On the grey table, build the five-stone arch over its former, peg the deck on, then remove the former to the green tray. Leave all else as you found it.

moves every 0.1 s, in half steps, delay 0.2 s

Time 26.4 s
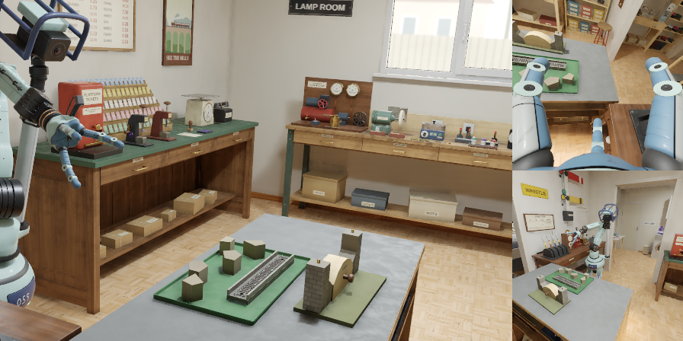C513 R403567573576537447437523426142t500418647i571541647m429541647e296532669

hold
R500496500
R500486500e499488498
R500474500e495472497
R500464500e493460495
R500454500e495460497
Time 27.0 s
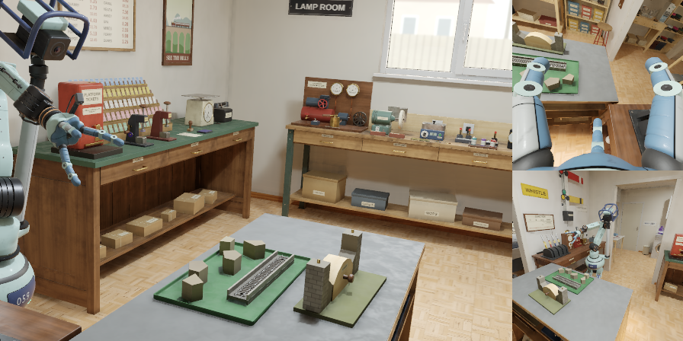C513 R402564573576537447437523426142t500418647i571541647m429541647e296532669

R500448500e496462498
R501454502e497462497
R503458500e497462497
R502462499e497462497
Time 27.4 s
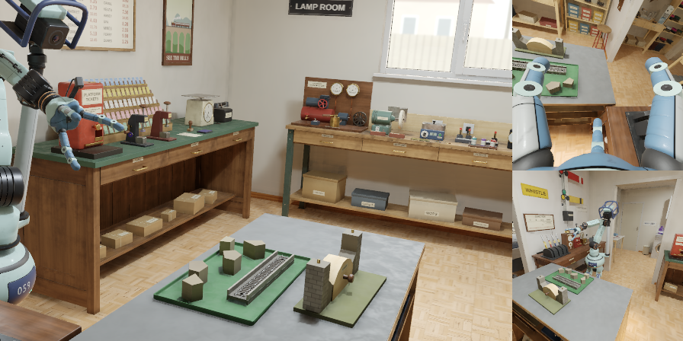C513 R402554573576538447437523426142t500418647i571541647m429541647e295523669

R500462500e499462498
R500460500e497462500
R500458500e497462500
R500458500e499462498
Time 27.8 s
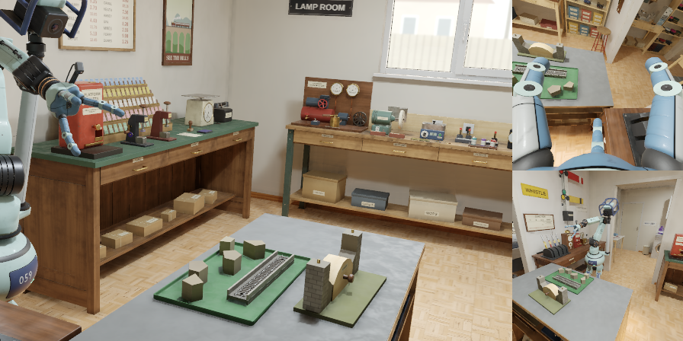C513 R403545573576538447437523426142t500418647i571541647m429541647e294515668

R500458500499500498500e499460498
R502460499e499458498
R503460500e497458497
R501462502e497458497
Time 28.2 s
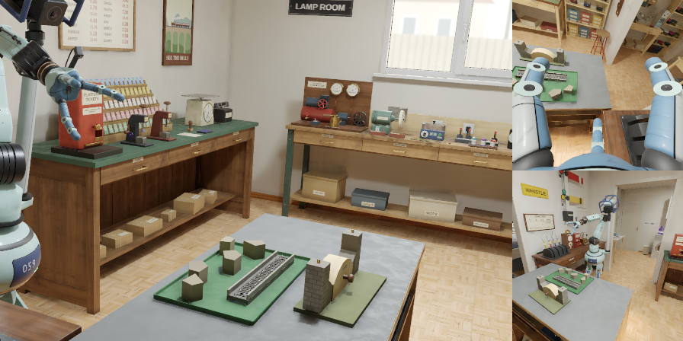C513 R403536573576537447437523426142t500418647i571541647m429541647e294506668

R500466500e499458498
R500474500e499460496
R500490500501500502500e500476497
hold
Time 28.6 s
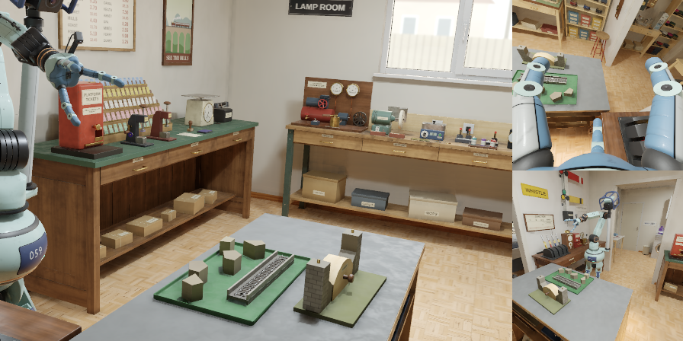C513 R403528573576536447437523426142t500418647i571541647m429541647e293497667

hold
hold
hold
hold
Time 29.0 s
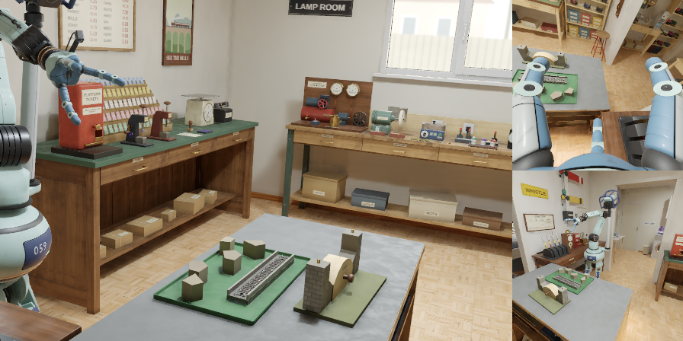C513 R402528573576537447437523426142t500418647i571541647m429541647e293494667

hold
B502502498
B504505497
B505508495
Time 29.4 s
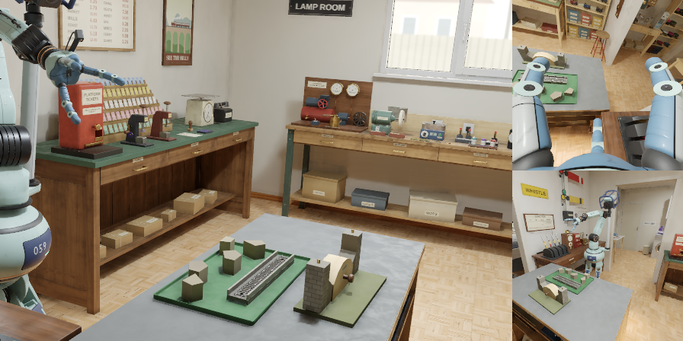C513 R403527573576537447437523426142t500418647i571541647m429541647e293494667

B507511493
B509514491
B511516489
B513518487
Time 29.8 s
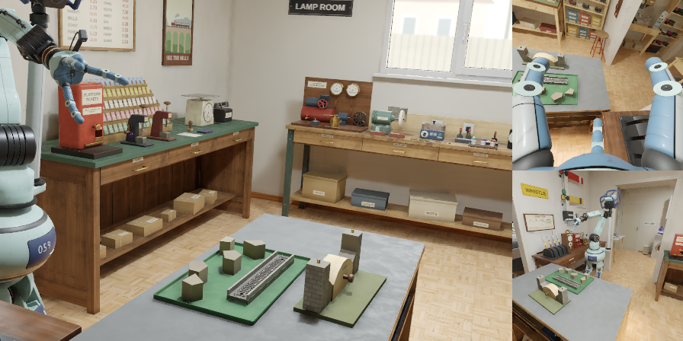C513 R404527575575537446436523427142t500418647i571541647m429541647e297494670

B515521486
B516523485
B517525483
B519528481
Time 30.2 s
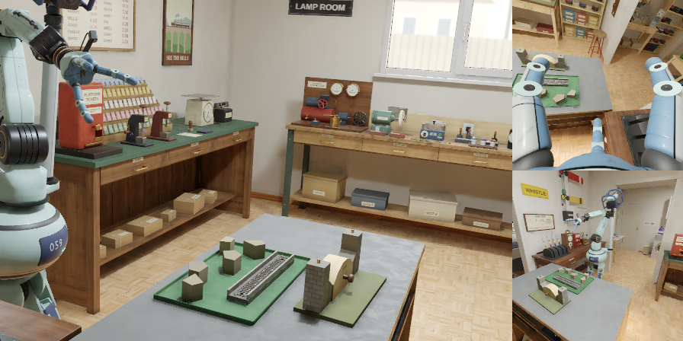C513 R409527580573537443433523429142t500418647i571541647m429541647e305494678

B520529480
B522531479
B523533478
B524534477
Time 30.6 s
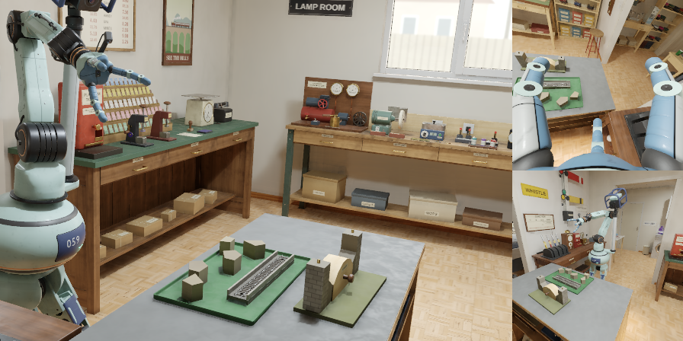C513 R416527586570537439429523434142t500418647i571541647m429541647e317494690

B524534476
B526536475
B527538475
B527538474
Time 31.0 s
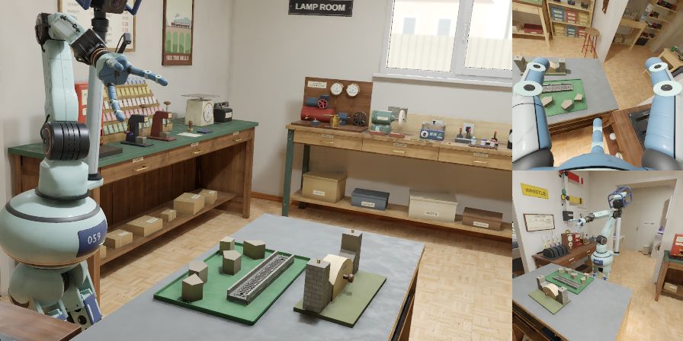C513 R425527592565537434424523439142t500418647i571541647m429541647e334494703

B527539473
B527538474
B527538474
B528539473
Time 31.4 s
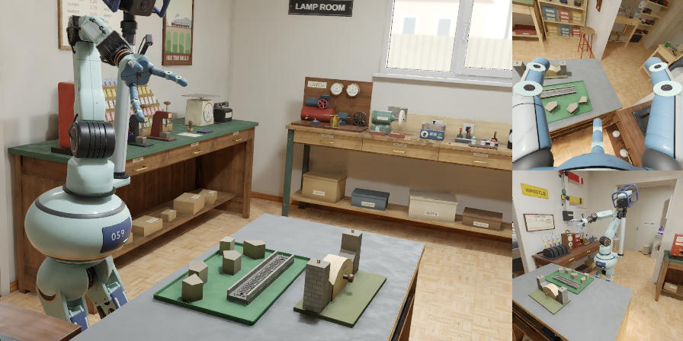C513 R436527600559537429420523445142t500418647i571541647m429541647e354494717

B527539474
B527539474
B526537475
B526536475
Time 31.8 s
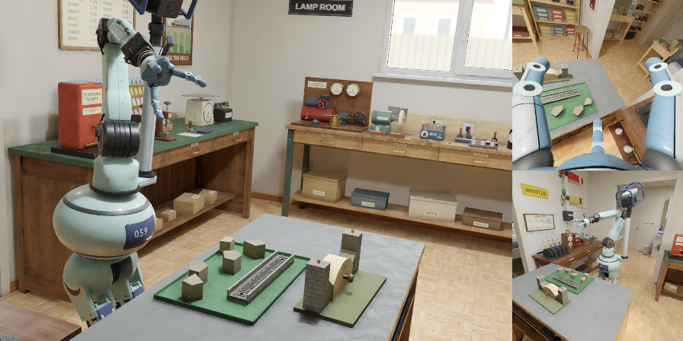C513 R448527606553537424416523452142t500418647i571541647m429541647e375494730

B525535476
B524534477
B523533478
B522532478
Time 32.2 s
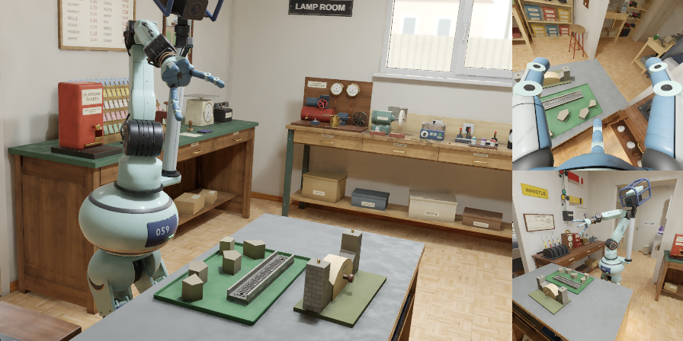C513 R459527610548537420412523458142t500418647i571541647m429541647e396494740

B520529480
B519527481
B518526482
B517524484
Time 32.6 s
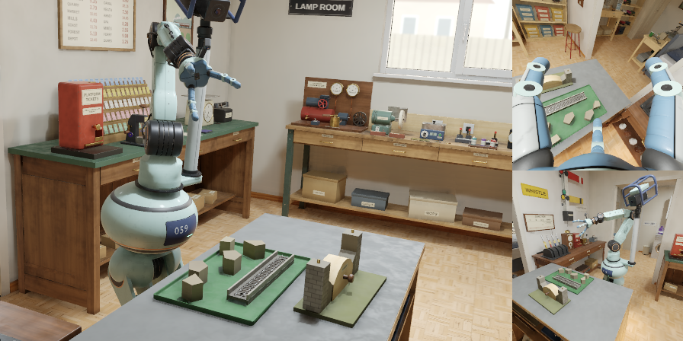C513 R469527614542537417410523464142t500418647i571541647m429541647e414494747

B515521486
B513519487
B511517489
B510514491
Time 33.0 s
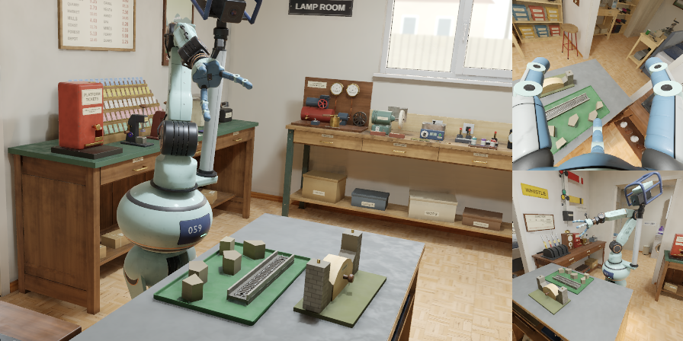C513 R476527616538537415408523468142t500418647i571541647m429541647e429494752

B508512492
B506509494
B504506496
hold
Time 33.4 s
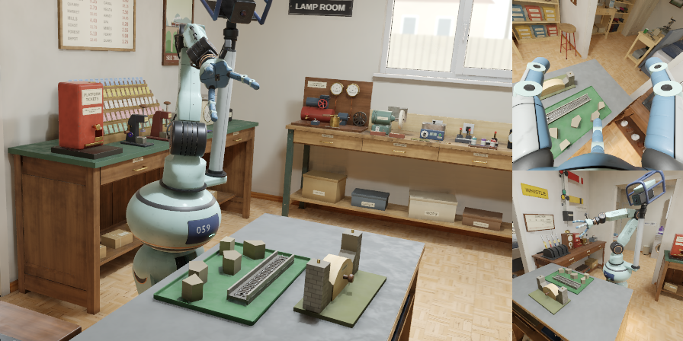C513 R480527617536537414407523471142t500418647i571541647m429541647e437494754

hold
hold
R514498499506496495500t500512500i490494500m510494500
R534500500515490493500
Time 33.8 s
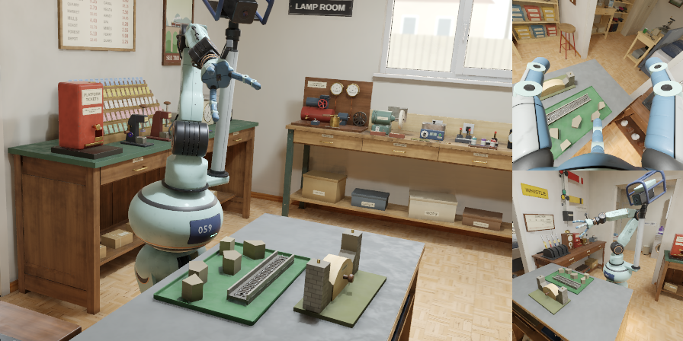C513 R481527617536537414407523471142t500418647i571541647m429541647e439494755

R550534498528486493500t500511500i491495500m509495500
R559572493542486494500t500507499i491495499m509495499
R555600485551488496500t500506500i491495500m509495500
R547612482554492499500t500505500i491495500m509495500
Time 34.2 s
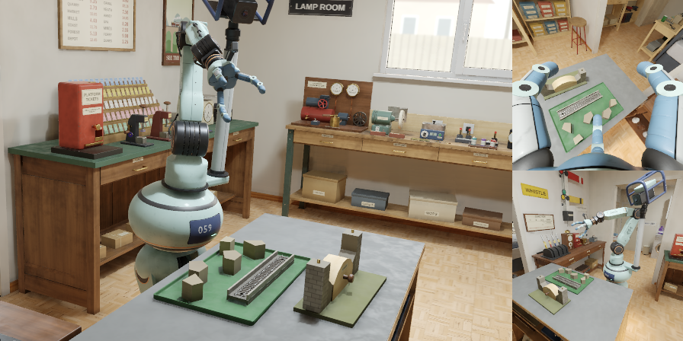C513 R489532617543548424410532469123t500431647i560535647m440535647e440492750

R531616475554498502500t500506500i490494500m510494500
R513618469554504502500t500507500i490494500m510494500
R494616461549510503500t500508500i490494500m510494500
R477612457548514505500t500508500i496498500m504498500
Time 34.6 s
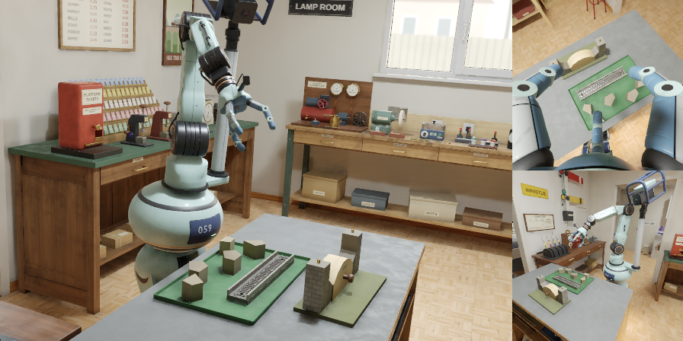C513 R497558613545574451411542481101t500438647i549528647m451528647e445485726

R463608452545518504500t500508500i496498500m504498500
R452606449544520506500t500508500i497498500m503498500
R445602449541522505500t500503500i499500500m501500500
R439602449538522505500t500506499i487493498m513493498
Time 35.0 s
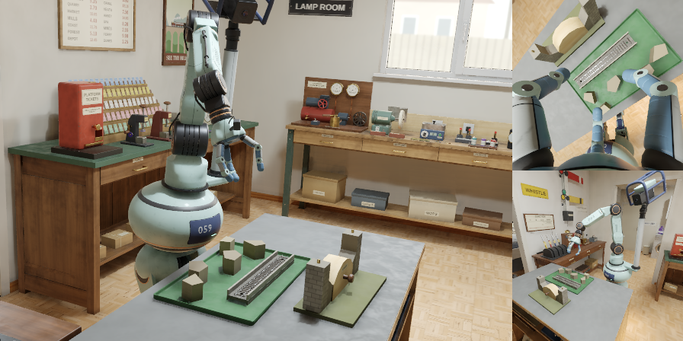C513 R492583604539589476409541507084t500448647i542524647m458524647e453485697

R438600453534522503500t500504500i499499500m501499500
R437600456532522504500t500509499i490494498m510494498
R440604459532520504500t500501500i505502500m495502500
R445604462532520504500i504502500m496502500
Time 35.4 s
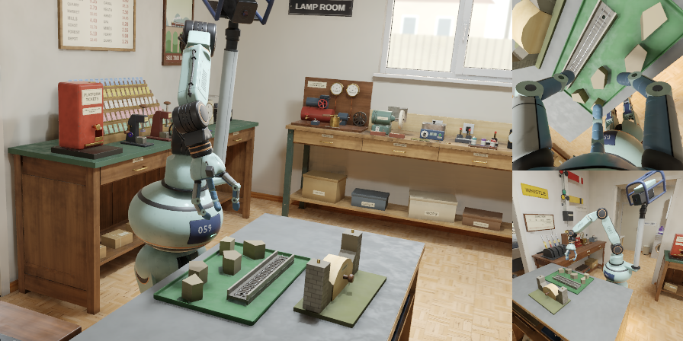C513 R478605593534594496411533533069t500454646i535521646m465521646e455494669

R459592472528516503500
R476572484520510502500
R486544493513506503500
R496518498
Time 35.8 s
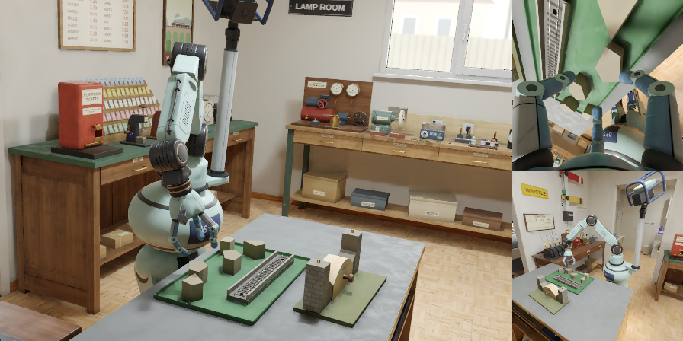C513 R468626586532594514416521550074t500455646i539522646m461522646e451510646

hold
R500500500
hold
hold
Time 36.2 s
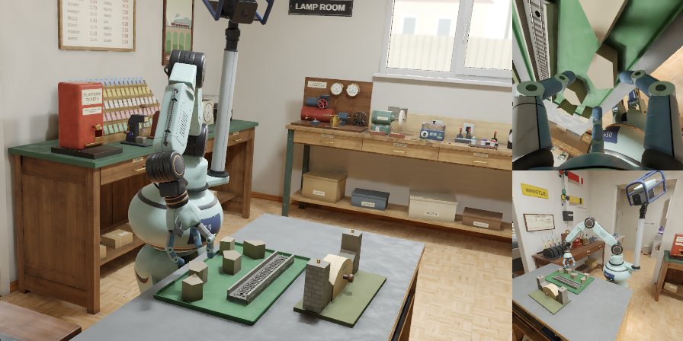C513 R467630586532593518417518552074t500455646i539522646m461522646e450516641

R500516497
R499530496500502500500
R499532496
R499528498500502500500t500506500i495497500m505497500
R499526498498502501500t500512500i490494500m510494500
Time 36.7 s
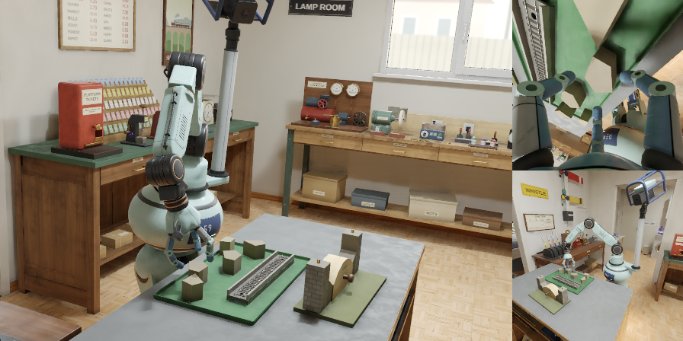C513 R467634585532593517417518553074t500455646i539522646m461522646e450517639

R500526500t500512500i490494500m510494500
Rt500512500i490494500m510494500
R500504500t500502499i498499499m502499499
Rt500506498i493497498m509495497
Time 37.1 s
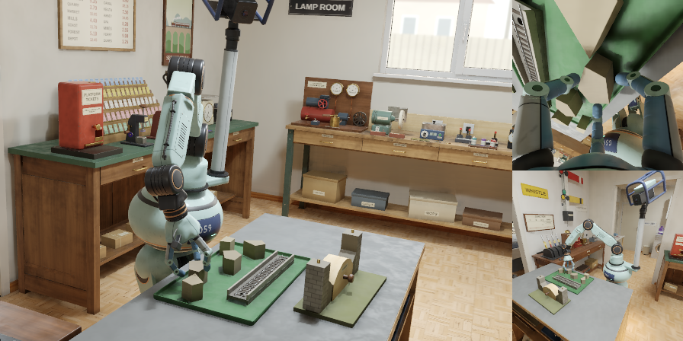C513 R467639585532593517418518554058t500463647i532518646m468518646e450521637

Rt500511496i488493495m515491494
Rt500513496i486492495m516490494
Rt500515496i486491495m518488494
hold
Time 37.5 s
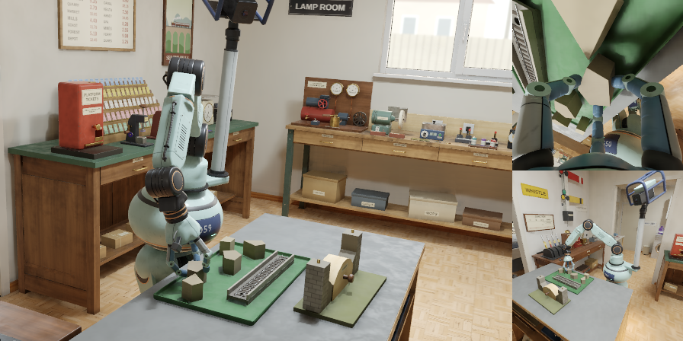C513 R467640585531594516418518554050t500466646i526515645m470518646e450521637

Rm517488494
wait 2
R500478500499500498500
R503456500498498494500
R513444503490490482500
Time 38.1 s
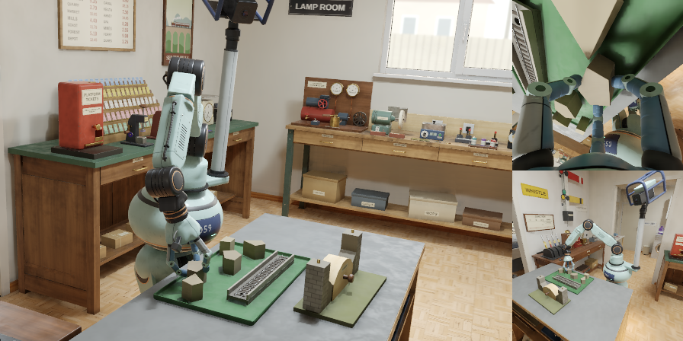C513 R467640585531594516418518554049t500466646i526515645m471518646e450521637

R525446508483480470500t500515495m515487494
R540454514477474462500
R554462515474472459500
R564466517471470459500m515486494
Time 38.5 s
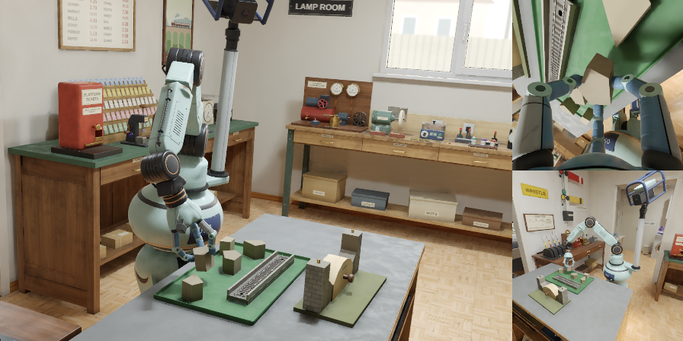C513 R471628586545589511417536542049t500466646i525515645m472518646e448514642

R569472518467472460500
R575476518465474461500
R576480520464474462500
R576484520462478467500
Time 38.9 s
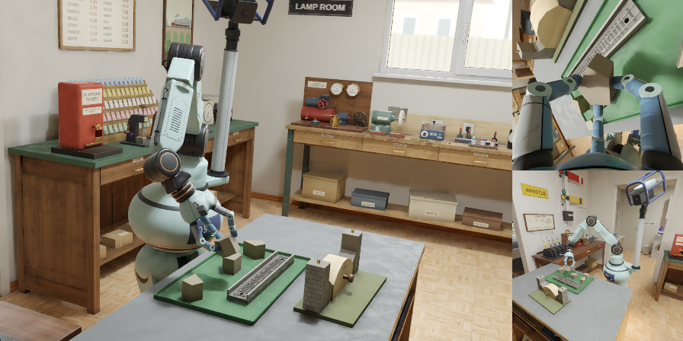C513 R486621590568573505427567513049t500466646i525515645m471518646e449511645

R579488520459480469500i489490495m515485493
R583490522456482472500
R584492524453484474500
R583494522451486478500
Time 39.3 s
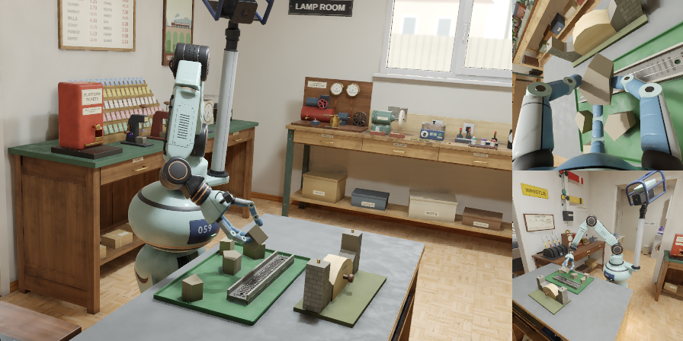C513 R504617594583556498445581479049t500466646i525515645m471517646e452511646

R585496521451486481500
R585498521449488485500
R588500521447490489500
R588504521445492491500
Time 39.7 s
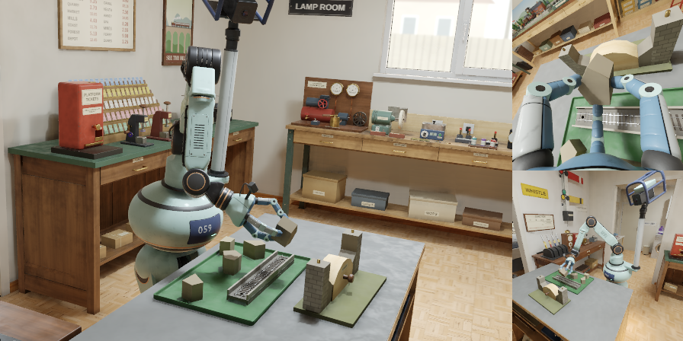C513 R522615598591540489461574445049t500466646i525515645m471517646e460513645

R588508521444494495500
R585512518443494497500
R582518518443496500500
R570524512450498502500i491490495m515485493
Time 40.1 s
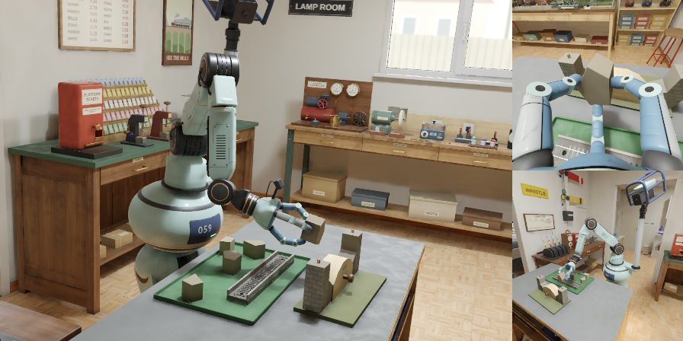C513 R541615602594529480468547417049t500466646i525515645m471517646e472516646

R553524508461500503500
R531516506477500504500
R514508504488500502500
R503504500
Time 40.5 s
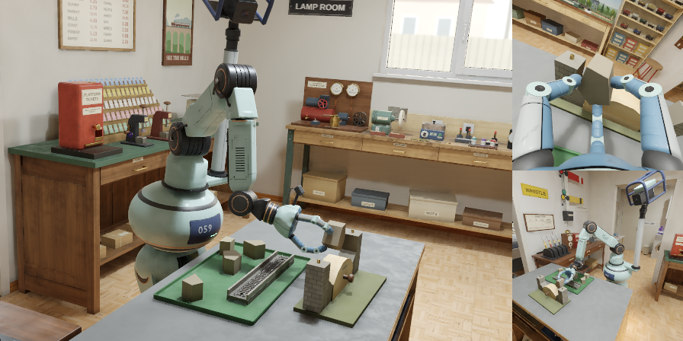C513 R555620604593522472469516406049t500466646i525515645m470516646e484523646

hold
hold
hold
R508512501497500503500
R517524502493498504500i492490496m514486494
